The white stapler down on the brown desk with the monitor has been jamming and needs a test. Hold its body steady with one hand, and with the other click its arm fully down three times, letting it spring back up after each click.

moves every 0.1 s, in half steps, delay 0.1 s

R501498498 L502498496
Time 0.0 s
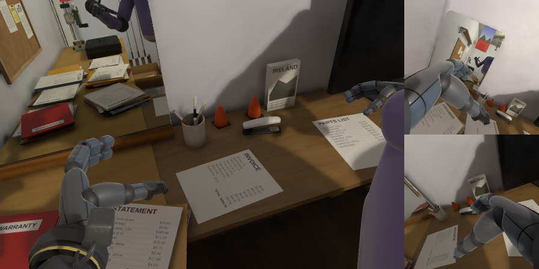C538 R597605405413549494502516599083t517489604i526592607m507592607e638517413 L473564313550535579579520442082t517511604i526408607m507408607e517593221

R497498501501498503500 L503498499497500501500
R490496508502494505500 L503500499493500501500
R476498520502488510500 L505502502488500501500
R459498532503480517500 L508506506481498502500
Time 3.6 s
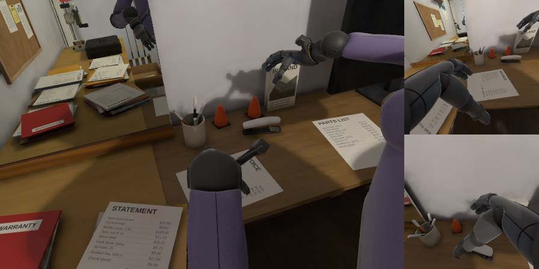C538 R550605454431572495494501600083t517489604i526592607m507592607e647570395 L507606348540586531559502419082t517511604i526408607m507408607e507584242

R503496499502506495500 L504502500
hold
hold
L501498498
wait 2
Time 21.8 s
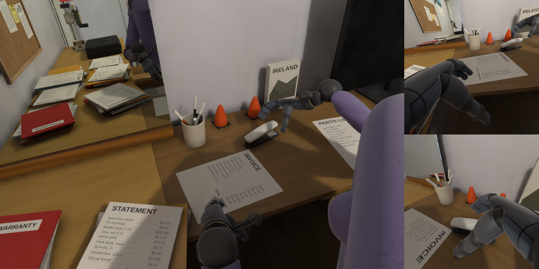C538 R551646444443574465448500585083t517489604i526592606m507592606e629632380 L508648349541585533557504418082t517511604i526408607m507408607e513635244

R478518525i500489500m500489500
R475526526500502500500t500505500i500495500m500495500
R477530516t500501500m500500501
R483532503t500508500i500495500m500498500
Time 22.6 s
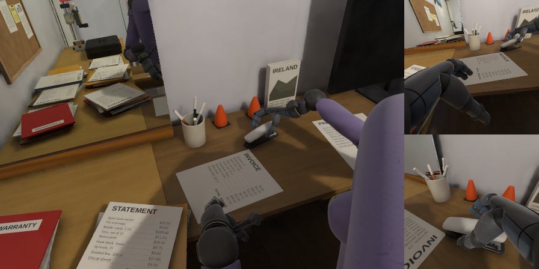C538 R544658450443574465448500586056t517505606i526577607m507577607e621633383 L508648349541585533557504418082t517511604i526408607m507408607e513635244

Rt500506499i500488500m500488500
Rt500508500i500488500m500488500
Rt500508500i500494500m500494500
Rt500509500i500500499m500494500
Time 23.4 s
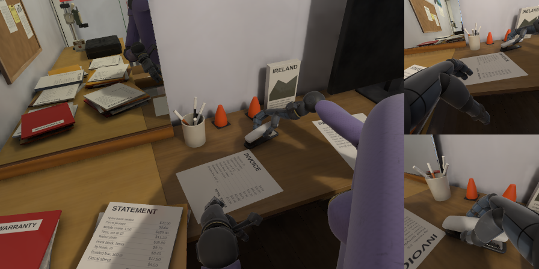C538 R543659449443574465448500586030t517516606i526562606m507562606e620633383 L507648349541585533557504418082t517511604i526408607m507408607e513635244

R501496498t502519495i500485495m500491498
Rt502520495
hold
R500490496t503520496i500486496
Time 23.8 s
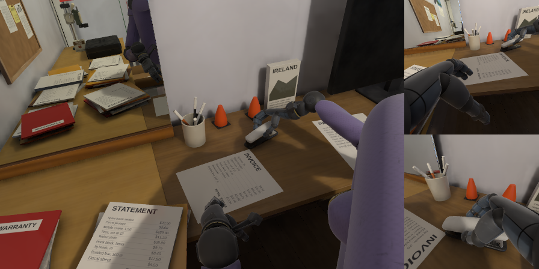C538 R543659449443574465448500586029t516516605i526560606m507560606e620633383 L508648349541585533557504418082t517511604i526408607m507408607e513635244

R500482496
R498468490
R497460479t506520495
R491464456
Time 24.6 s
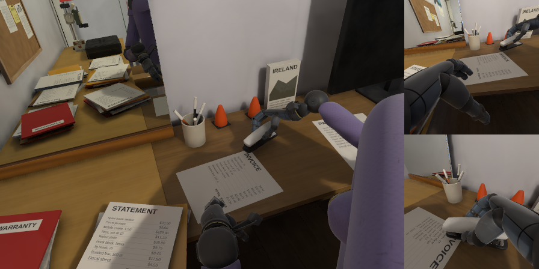C538 R539650434443574465448500585029t515516605i526560606m507560606e624636377 L507648349541585533557504418082t517511604i526408607m507408607e513635244

R472496402500498500500t507520496e494524440
R473496400
R474496398500498500500 L501498498
R473498400
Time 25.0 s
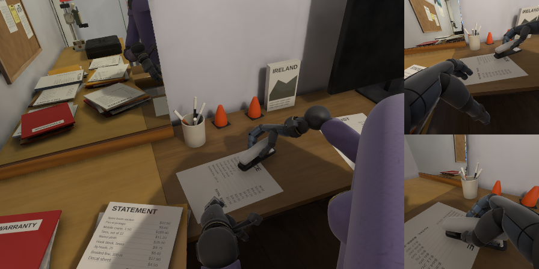C538 R533650412443575465447500585029t516516605i526560606m507560606e624641363 L507648349541585533557504418082t517511604i526408607m507408607e513635244

R473500404500498500500e511506461
R475504410e527498484
R479510420499498502500e526496492
R484516438e517496492
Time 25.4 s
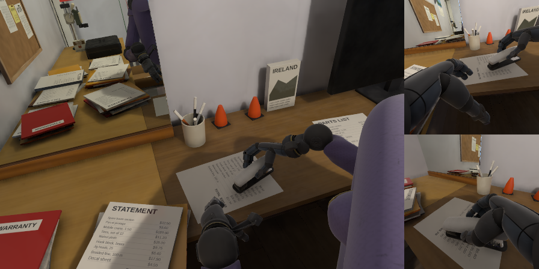C538 R527651391444575464446500584029t516515606i526560606m507560606e627642354 L508648349541585533557504418082t517511604i526408607m507408607e513635244

R490522460500498500500e509498489
R496526480e502500490
R499526493
R501520498
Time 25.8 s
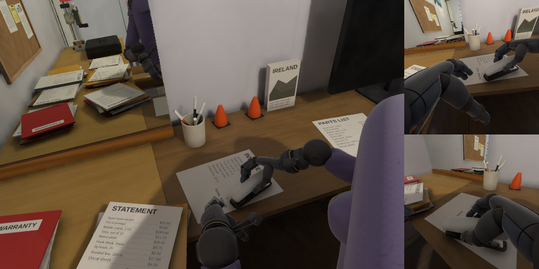C538 R525657384444574464445500584029t516515606i526560606m507560606e630642351 L507648349541585533557504418082t517511604i526408607m507408607e513635244

R503510499
hold
hold
hold
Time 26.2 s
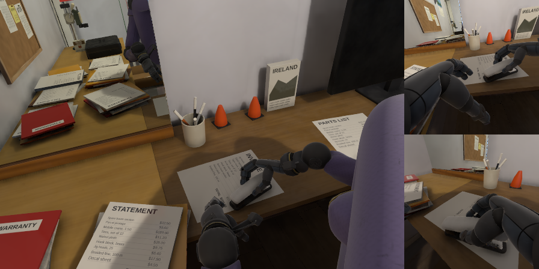C538 R525658384443574464445499584029t518515606i526560607m507560607e630642350 L508648349541585533557504418082t517511604i526408607m507408607e513635244

hold
hold
L503496497
hold
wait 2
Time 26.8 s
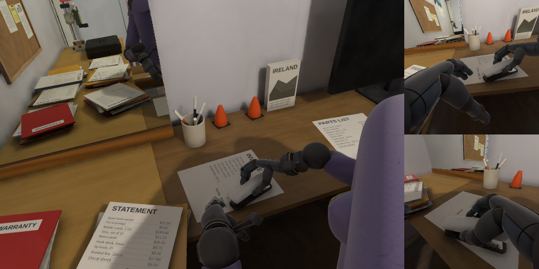C538 R525658384443574464445499584029t518515606i526560607m507560607e630642351 L508648349541585533557504418082t517511604i526408607m507408607e513635244

R502504496t501511498i500493498m500496499 L501498512t500489501i500511500m500511500
Rt499500500i500500499m500500499 L503502528t500496501i500503500m500502500
Rt500498500i500502500m500502500 L506506549t500495501i500503500m500503500
R502502496t500496500i500504500m500504500 L509508568t500496500i500504500m500504500
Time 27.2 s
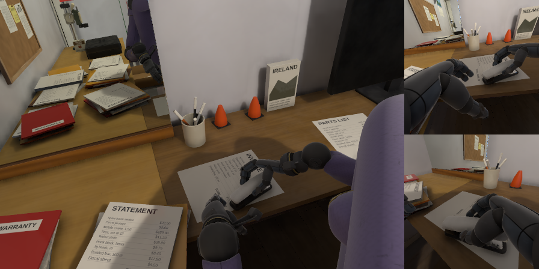C538 R525658384443574464445499584032t518515606i526562606m507562606e630642350 L508649354541585533557504418076t517505605i526413607m507413607e513635247

R504494500t500490500i500511500m500510500 L513512578500498500500i500504500m500504500e496472566
R506482501t499491500i500513500m500510500 L514516576i500504500m500504500e483462562
R510468502499500502500t499495500i500509500 L512524560t500497500i500502500m500501500e480462548
R513458506t499510500i500493500m500492500 L510530540t500489501i500508500m500504500e484468535
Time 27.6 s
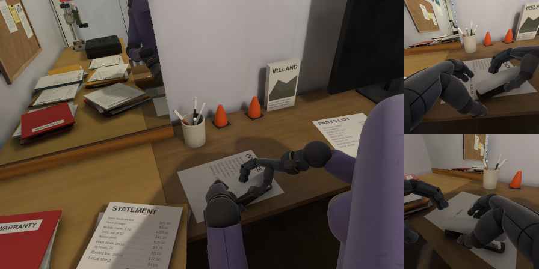C538 R526657384444574463445500584051t518506606i526572607m507572607e630642351 L510653371541585533557504418067t517500606i526417607m507417607e513629261

R518458508499498502500t499514500i500488500m500488500 L510536522502498501500t500497500i500502500m500501500e488478521
R524462511498498504500t500513500i500488500m500488500 L510536511t500503500m500501500e492488512
R530476516498498504500t500511500i500487500m500487500 L509532504e497494507
R535490520498498504500t500510500i500489500m500489500 L506524501t500496500i500506500m500506500e499494506
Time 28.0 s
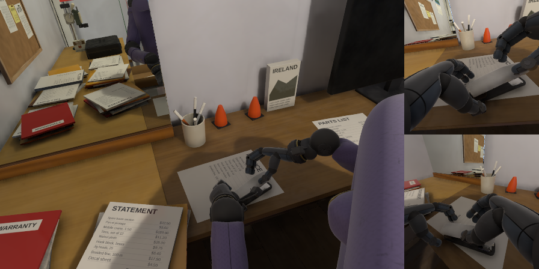C538 R529649387443573462445500583030t517517606i526562607m507562607e633640354 L512660375541585534558505419061t517496606i526420607m507420607e510624266

R528496515498498504500t500509500i500494500m500494500 L504516500t500490500i500511500m500511500e498494505
R520498509t500503500i500497500m500497500 L504508500i500512500m500512500e495494506
R509498504499500502500t500501499i500498499m500498499 L503502499t500491500i500512500m500512500
Rt500505498i500495498m500496499 Lt500491500i500512500m500512500
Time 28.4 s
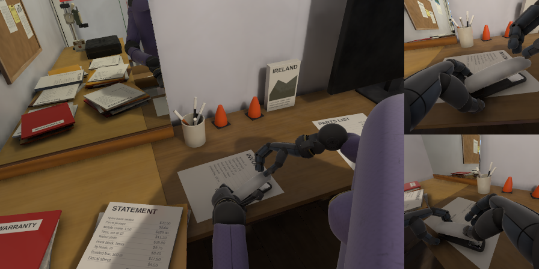C538 R536648391442571461444500583010t517527606i526553607m507553607e640637357 L513665376541585534558505419044t517490606i526431607m507431607e509623267

Rt500503499i500498499m500499499 L500500496t500491500i500512500m500512500
Rt500506499i500497499m500499500 Lt500491500i500506500m500501500
Rt500502501i500497501m500497501 Lt500501499i500502499m500501499
Lt500495499i500505498m500503499
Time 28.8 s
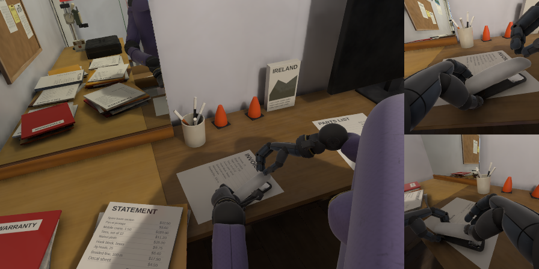C538 R536648391441571461444500583003t517531605i526550606m507550606e640637357 L513664376541585535558505419029t517484607i526439607m507439607e509623267

Rt500502501i500496501m500496501 Lt500495498
Rt500504500i500496500m500496500 Lt500493498i500507498m500505499
Ri500499500m500499500 L502500496t499493499
Rt500506498i500495498m500497499 Lt499494499
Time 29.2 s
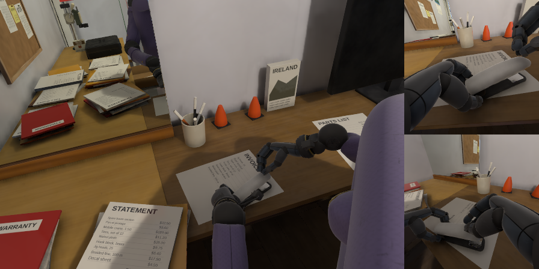C538 R536648391441571461444500583000t517534606i526545607m507545607e640637357 L513664376541585535558505419027t518483605i526440607m507440607e509623267

Rt501512495i500491495m500495497 L502504496
Rt502516493i500488494m500493497 L502506496e494494504
Rt501509497i500493497m500497499
Rt500501500i500499500m500499500
Rt500500499m500501500
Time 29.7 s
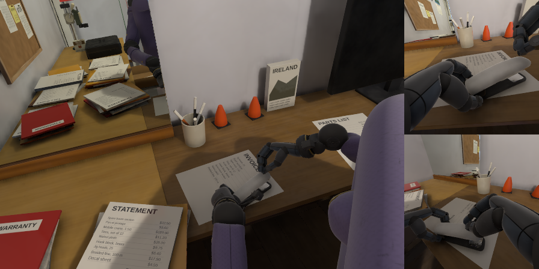C538 R536648391441571461444500583000t517537605i526543606m507543606e640637357 L513665376541584535558505419027t518483605i526441606m507441606e508622267

Rt500501499m500500499
Rm500499499
Rt500503500i500498499m500499500
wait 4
L502504496
L502502496e493494501
hold
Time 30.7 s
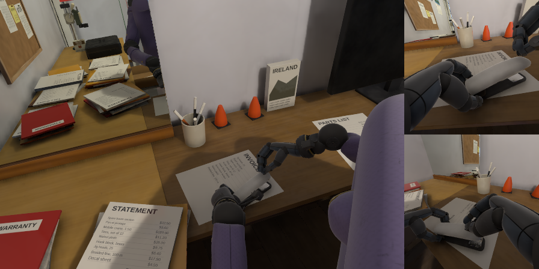C538 R536648391441571461444500583000t517536605i526544606m507544606e640637357 L513664376541584535558505419027t518483605i526441606m507441606e508622267

hold
hold
hold
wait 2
R501510498500498500500 L502504496
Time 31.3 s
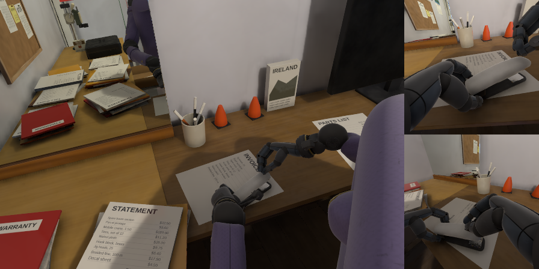C538 R536648391441571461444500583000t517536605i526544606m507544606e640637357 L513664376541585535558505419027t518484605i526441606m507441606e507621267

R500524500500496500500 L502506496e495494502
R500532500500496500500
R501538498i500498499
R502540496
